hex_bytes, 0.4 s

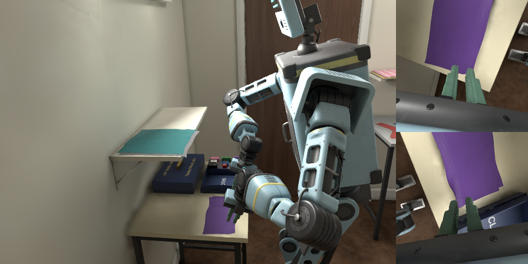R 118 692 1113, -35 93 -13, -92 -32 23, 14. L 76 692 901, -30 92 24, 94 33 -10, 14. Base. Camera 751, -3 35 94, 100 8 0

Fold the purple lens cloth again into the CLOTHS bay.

83387773A8CC80A80BDEF82F7907327237FC808DEF800800800
